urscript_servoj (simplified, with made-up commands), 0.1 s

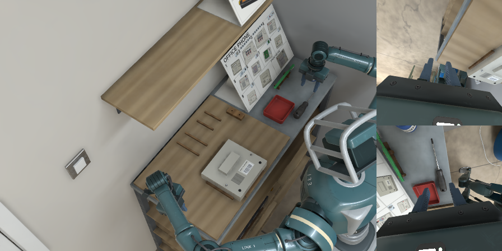R joints 118 91 -105 111 96 -99 -68, 352 -445 147, 2 4 -100, -100 2 -2, 48. L joints 103 52 -101 78 -70 107 37, 462 336 148, -33 -6 -94, 16 -99 0, 30. Torso joints 366. Base. Camera -26 770 1639, 38 -42 -82, -81 -59 -8
right: servoj([2.0526, 1.5836, -1.8395, 1.9358, 1.6755, -1.7363, -1.1813])
right: rq_move(143)
left: servoj([1.7995, 0.9046, -1.7584, 1.3659, -1.2218, 1.8715, 0.6453])
left: rq_move(185)
set_torso([0.366])
set_base([0.000, 0.000, 0.0000])

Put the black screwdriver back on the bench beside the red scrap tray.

halt
